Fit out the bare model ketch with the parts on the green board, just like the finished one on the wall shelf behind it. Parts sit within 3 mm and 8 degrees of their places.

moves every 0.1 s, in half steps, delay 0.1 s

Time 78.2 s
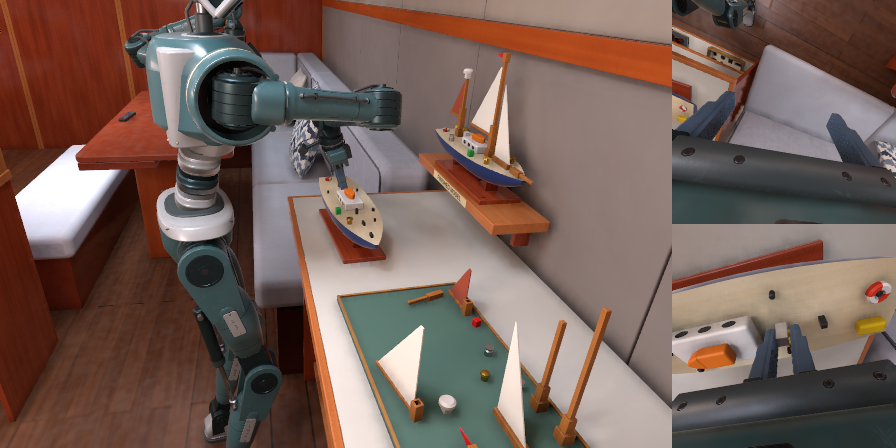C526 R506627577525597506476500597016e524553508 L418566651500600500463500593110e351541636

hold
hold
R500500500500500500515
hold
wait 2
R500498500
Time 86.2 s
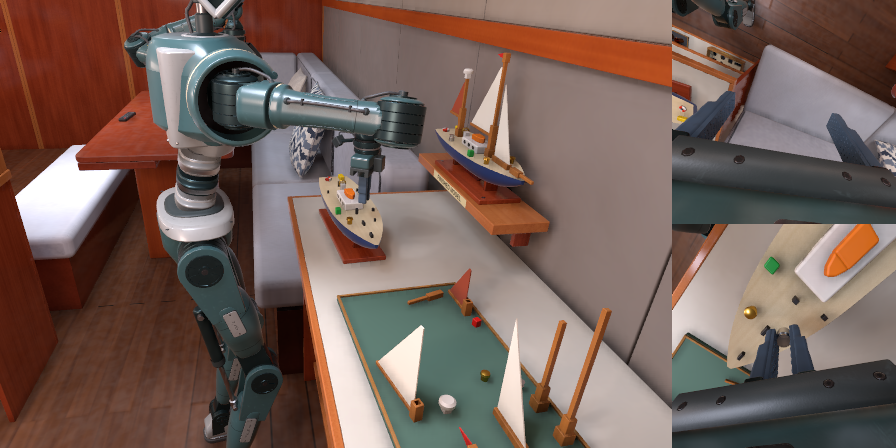C526 R517617535499600500529501596014e528547462 L418566651500600500463500593110e351540636

R437490608502450499500e503500621
R437500608500456500500e492504625
R439512605501462502500
R447532588503472501500
R464546561502482499500
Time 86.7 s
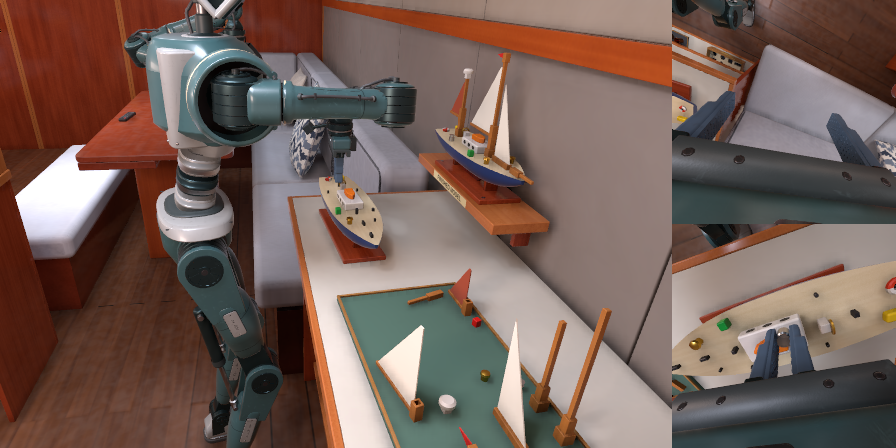C526 R500615565499600499484501599014e528548496 L418566651500600500463500593110e351541636

R482550534
R494540513
R499522503
hold
hold
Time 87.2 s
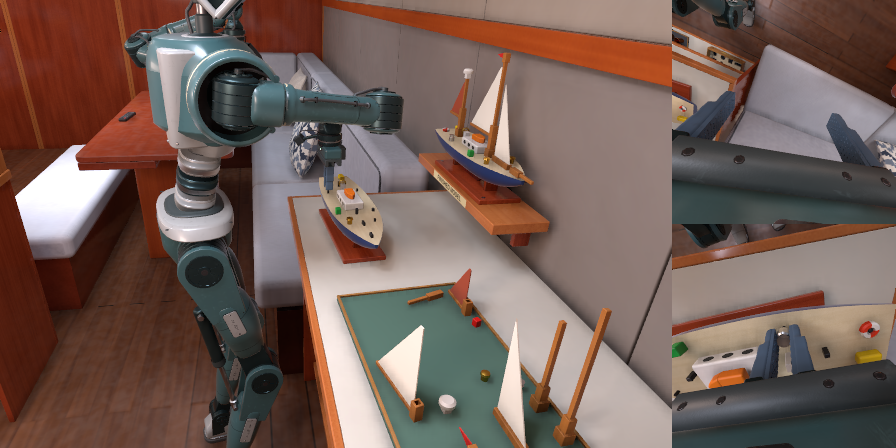C526 R495626574499600500476500597014e525555507 L418566651500600500463500593110e351541636

hold
R500502500
R500506500
R500508500
R500508500
R500508500
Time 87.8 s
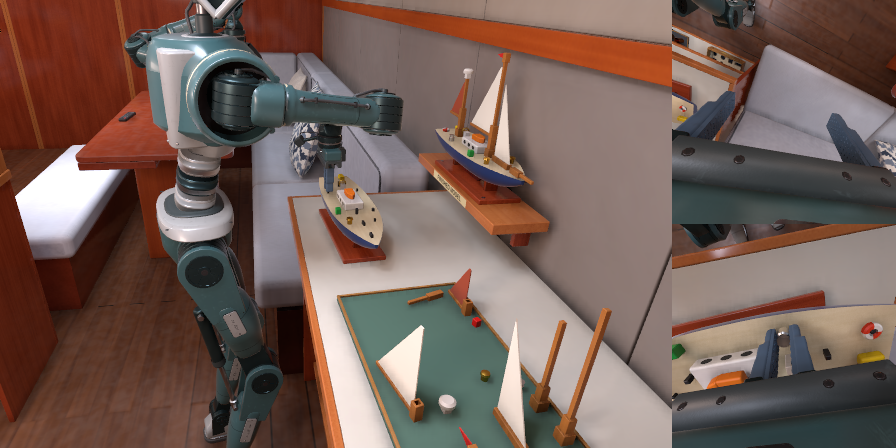C526 R495627574499600500476500597014e525555507 L418566651500600500463500593110e351541636

R500508500
R500508500
R500508500
hold
R500502500
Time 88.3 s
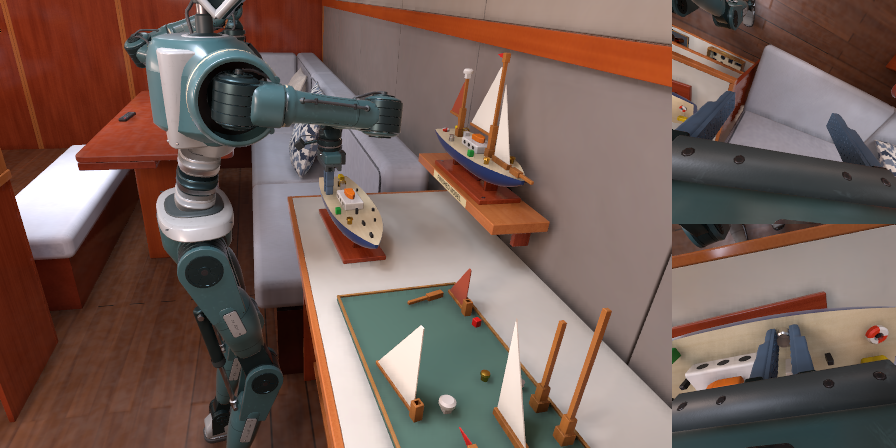C526 R495629574499600500476500597014e524557507 L418566651500600500463500593110e351541636

hold
hold
R500502500500500500516
hold
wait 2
R500488500
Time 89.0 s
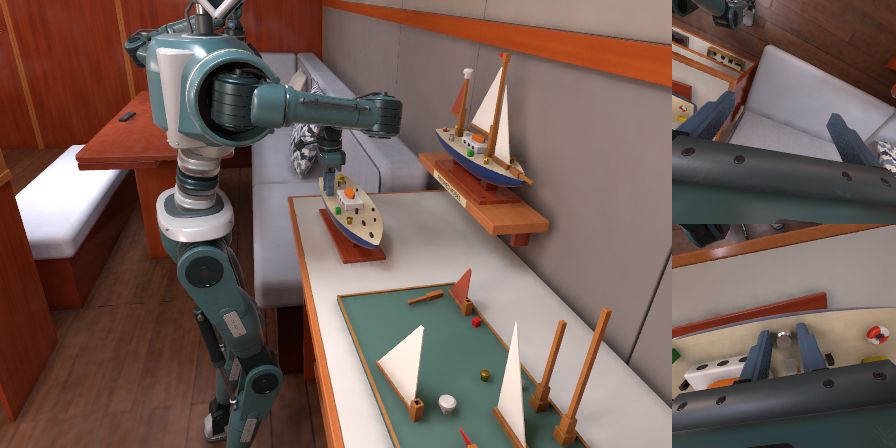C526 R495629574499600500476500597030e524557507 L418566651500600500463500593110e351541636

R500468500
R508450487500502500500e511468482
R521440461499506498500e519456458
R538444430501512496500e525458426
R549462403502520495500e525468394
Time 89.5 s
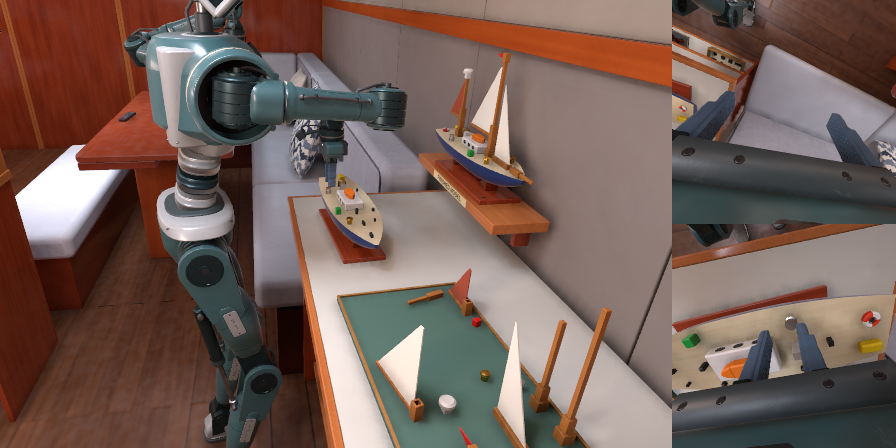C526 R497620570500600500478500598030e527550502 L418566651500600500463500593110e351540635

R560478385502526493500e518474378
R561490382499528492500
R563494381499530490500
R563494381498532488500
R566494378498536488500
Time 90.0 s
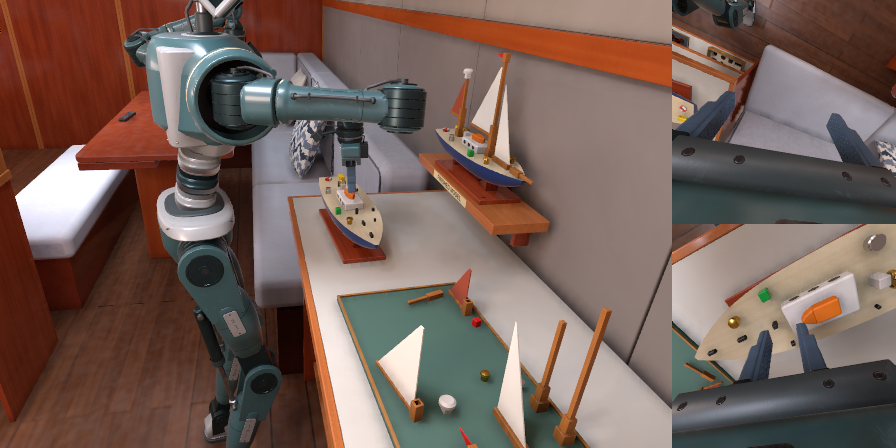C526 R514613537509600500505499600030e528544462 L418566651500600500463500593110e351540635

R568494382498538488500e461486385
R569494381495540487500e454488395
R568492382494540487500e449496405
R569490381494542487500e444494411
R569488381494542487500
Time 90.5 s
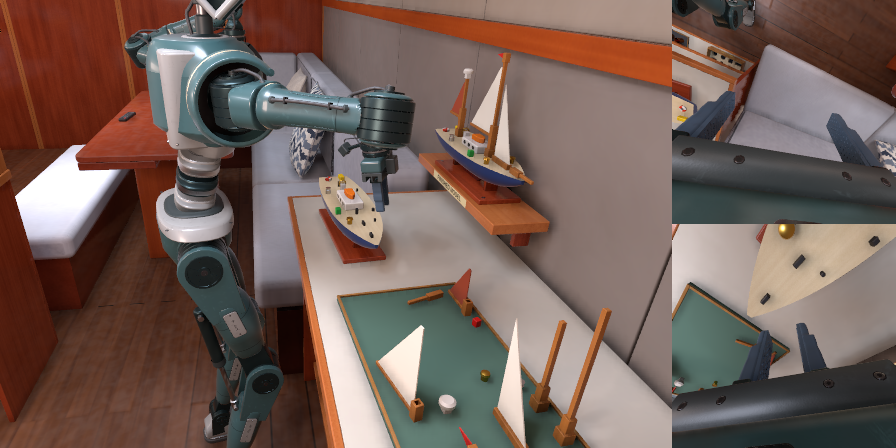C526 R530612507518598493537500593030e518542437 L418566651500600500463500593110e351541636

R571488381491542486500
R569488381490542489500
R569486381490542489500
R567486380488540489500
R565488381489538491500
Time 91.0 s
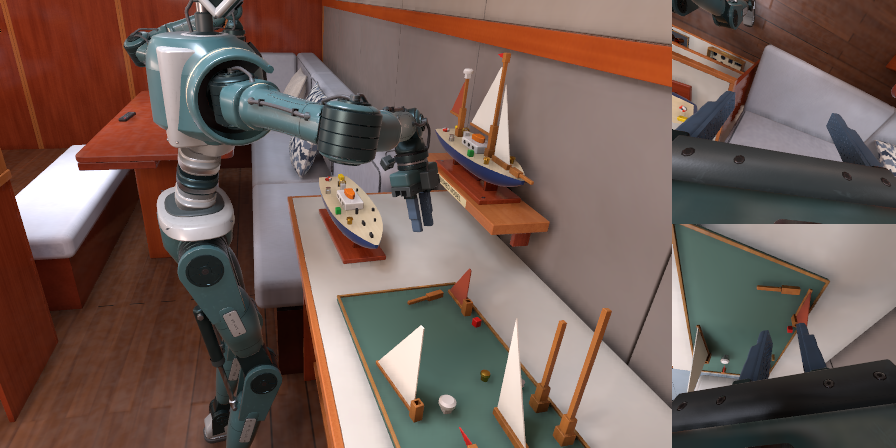C526 R549608475523595478570500571030e503542421 L418566651500600500463500593110e351540635

R562490379489538493500
R561490380489536493500
R561488380489532493500e494494496 Le502500499
R560488378490530495500
R561488380490528495500
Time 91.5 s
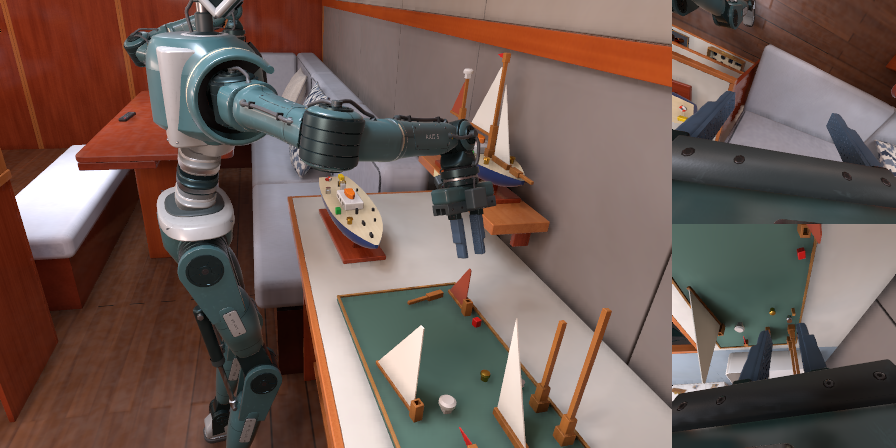C526 R566605441518590461590500543030e498543417 L418566651500600500463500593110e351540635

R557492383492524496500
R557492383492518496500
R556490390495512498500
R551492407e529496528
R541496427497500499500e527496524
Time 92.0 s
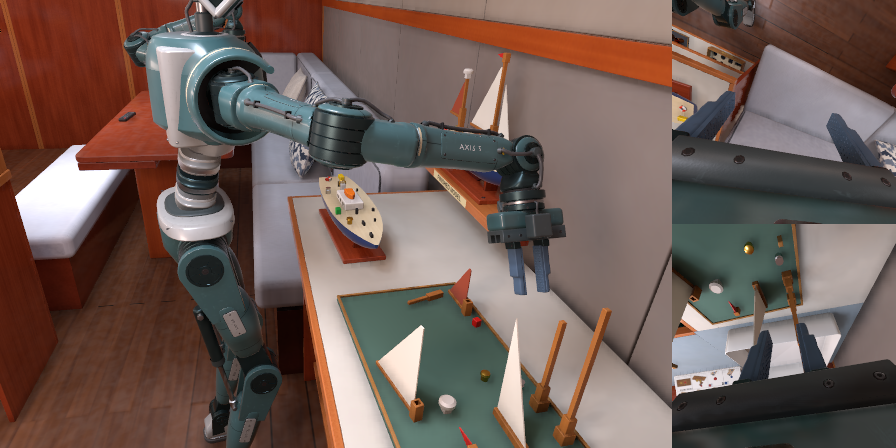C526 R581603408511587452597500523030e502543420 L418566651500600500463500593110e351540635

R530496452
R519500475
R509500490
hold
hold
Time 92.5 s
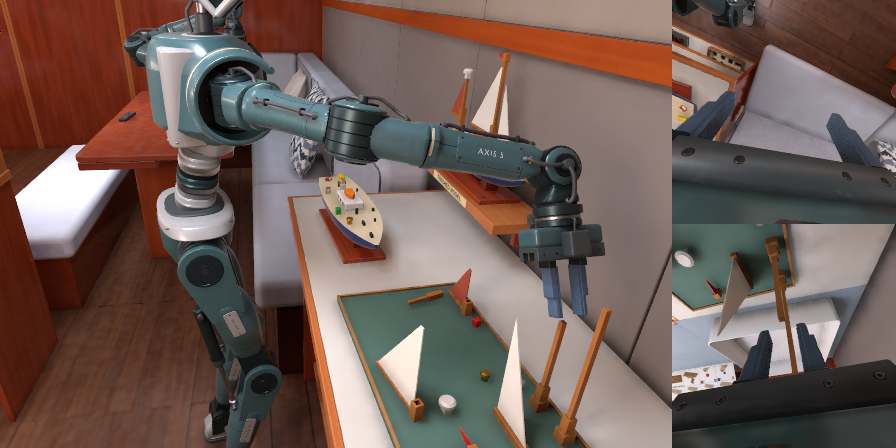C526 R588602396511587452597500523030e507543424 L418566651500600500463500593110e351540635

hold
hold
R500528500502498499492
R500554500502496499500
R500558500
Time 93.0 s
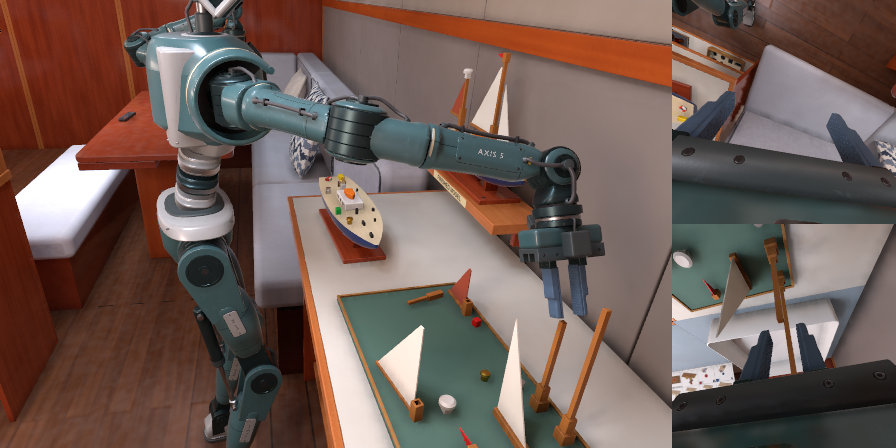C526 R588604396512587452597500523025e507543424 L418566651500600500463500593110e351540635

R501544502
R500524500
hold
R500500500
hold
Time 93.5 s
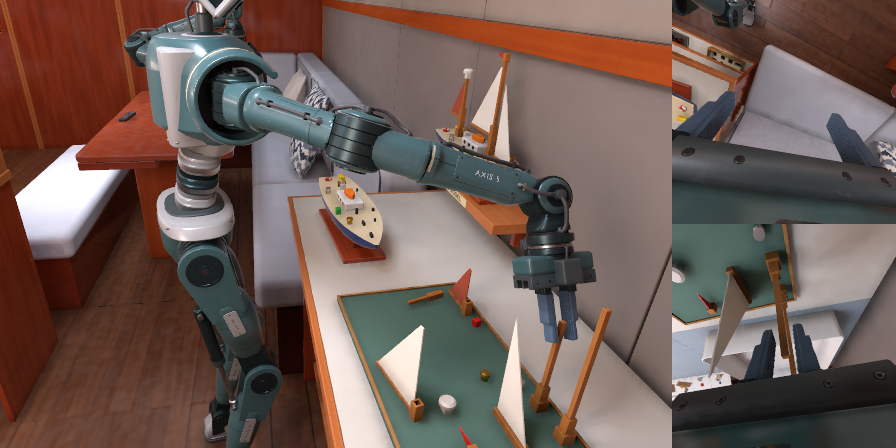C526 R588614396512587452597500524022e508547426 L418566651500600500463500593110e351540635

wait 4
R498500501
hold
R500500500
hold
R500500500500500500478
R500500500
hold
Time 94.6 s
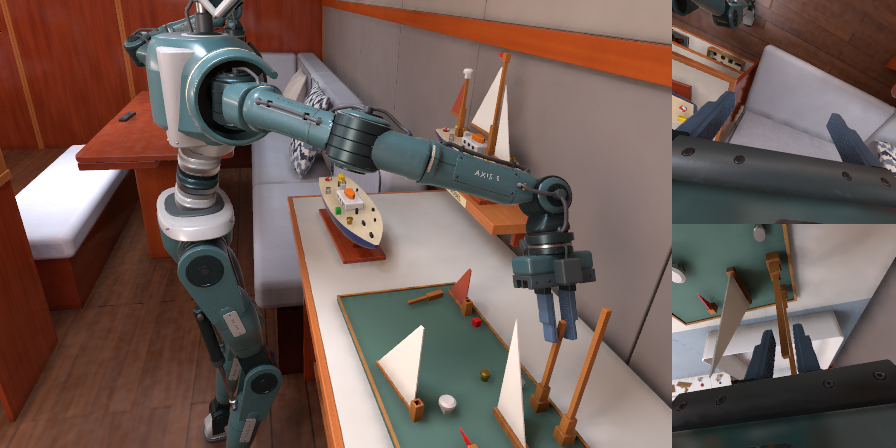C526 R588614396512587452597500524021e508547425 L418566651500600500463500593110e351540635

hold
hold
hold
R500490500
R500472500
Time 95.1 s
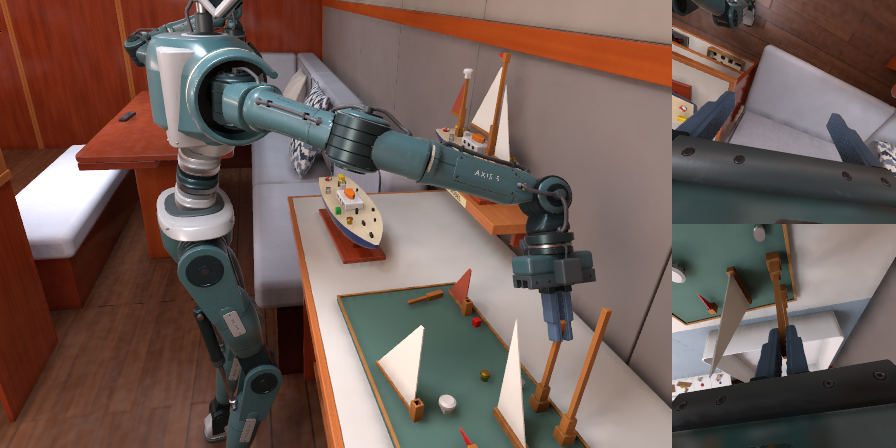C526 R588614396512587452597500524007e508547425 L418566651500600500463500593110e351540635

R497448510500496500500
R493426523500492500500
R489418548500484500500
R483426580500472500500
R478440603498464501500e466484476
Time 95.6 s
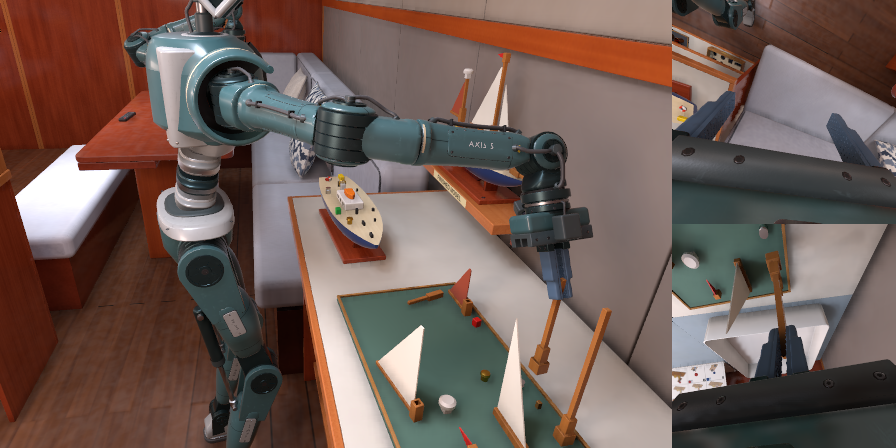C526 R585595407519587454593499537007e501542419 L418566651500600500463500593110e351540635

R476452616501458502500
R474464623501452502500
R473474625501448502500
R471480626501444502500
R470484629501438502500
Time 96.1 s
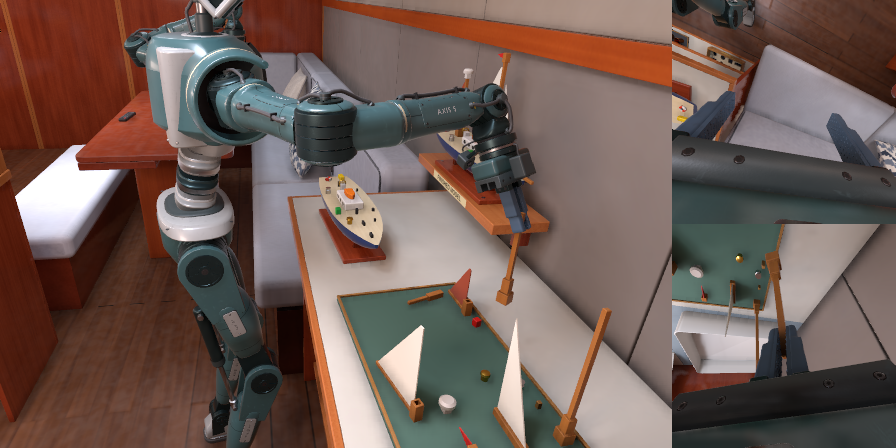C526 R579585436535587465571500571007e496540415 L418566651500600500463500593110e351540635

R467490632501436502500
R464494631501434502500e506494506
R464496631501432502500e508490506
R462498631503430501500e515490512
R459502634503428501500e520490516
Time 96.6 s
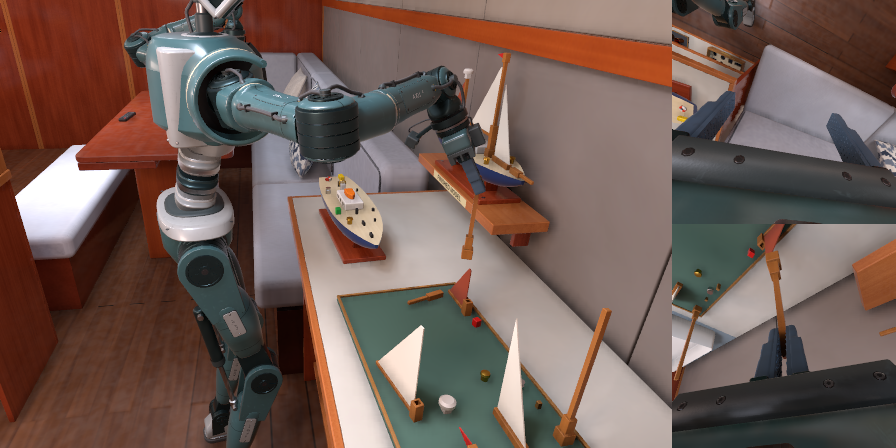C526 R570582471549587491517500599007e497539416 L418566651500600500463500593110e351540635

R456506631500428500500
R453506630500428500500
R449504629503428501500
R445502624503428501500
R442500621500430500500e540480543
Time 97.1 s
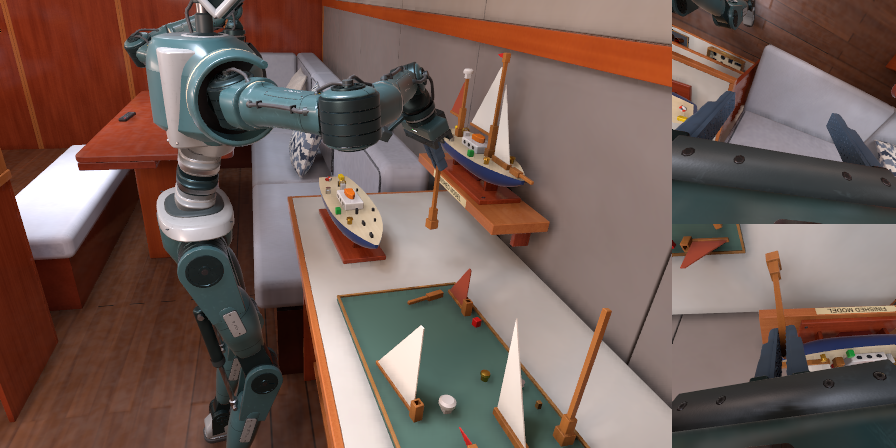C526 R557583507543587524451500587007e505537422 L418566651500600500463500593110e351540636

R438498622500430500500
R433496620501432502500
R430496617501434502500
R429492613500438500500
R427490609502442499500e541486583
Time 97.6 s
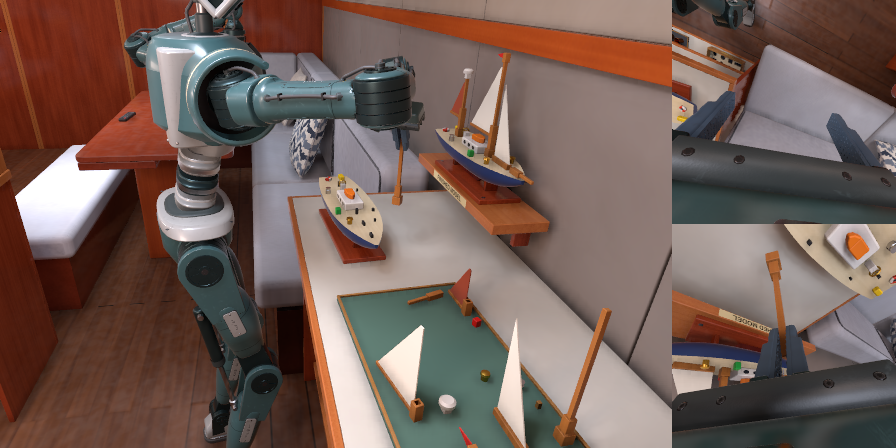C526 R539582539520587545408500540007e517533438 L418566651500600500463500593110e351540635

R422490607502444499500e537484589
R421488603500450500500e532488595
R420488601500454500500e527492603
R422492600500460500500e519494606
R420498601503464501500e512502610
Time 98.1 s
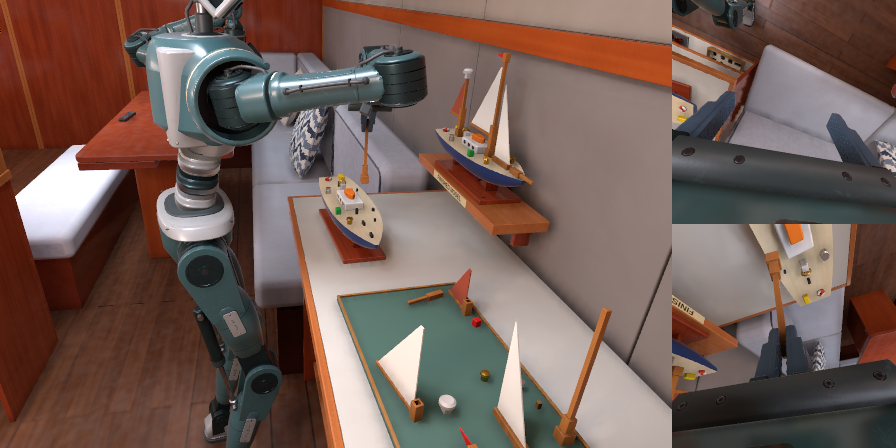C526 R516579571494587549401500488007e528529470 L418566651500600500463500593110e351540635

R428508592503474501500e504504604
R442524577500486500500e498506587
R462534551
R484538522
R497528503
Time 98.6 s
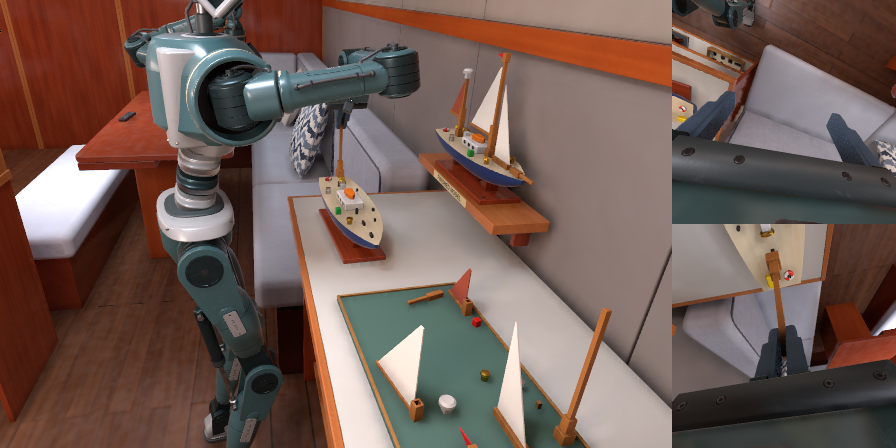C526 R502585589487587548403500475007e529531489 L418566651500600500463500593110e351541636

R501514497
hold
hold
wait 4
R502500499
hold
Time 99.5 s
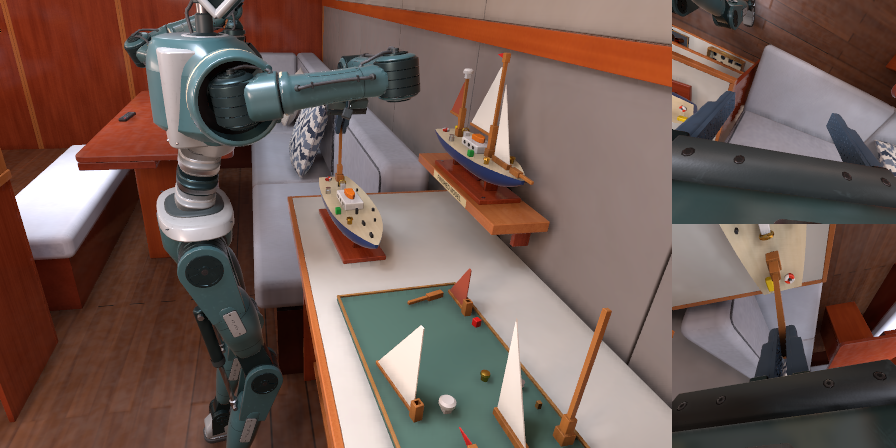C526 R502587589488587548403500476007e529533490 L418566651500600500463500593110e351541636

hold
hold
R499502503
R498504505
R497506503
R498508501
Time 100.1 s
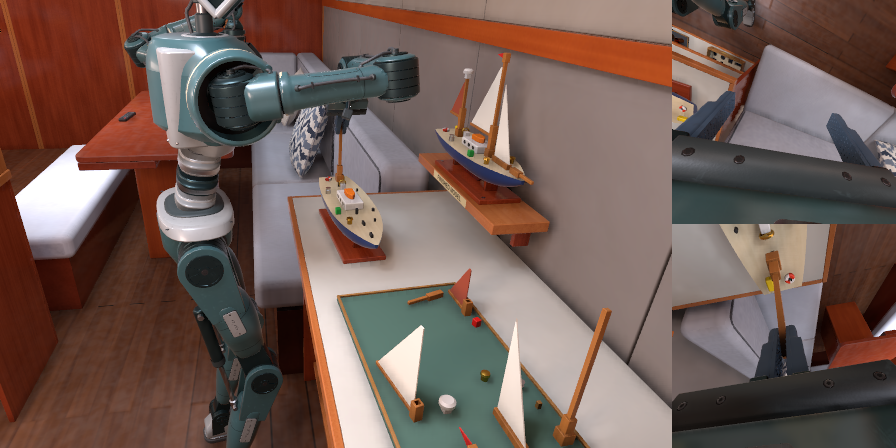C526 R502588589488587548403500476007e529533490 L418566651500600500463500593110e351541636

R500510500
R500510500
R500510500
R500510500
R500510500
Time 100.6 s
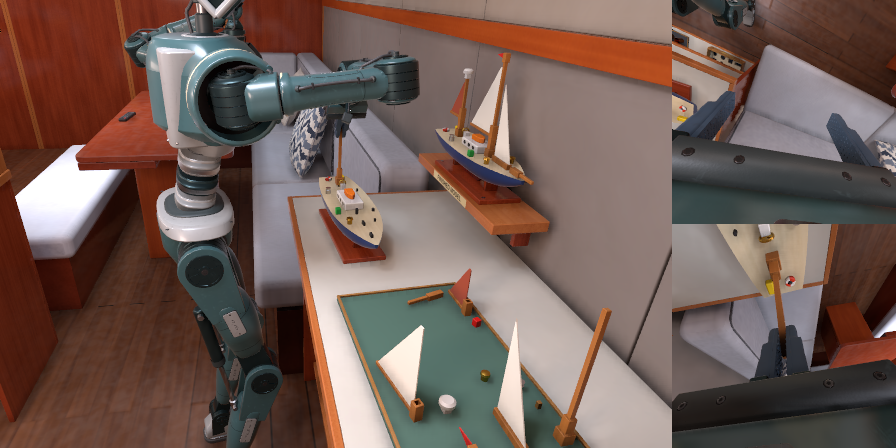C526 R502591589488587548403500476007e529535491 L418566651500600500463500593110e351541636

R500510500
R500508500
hold
hold
R500502500500500500515
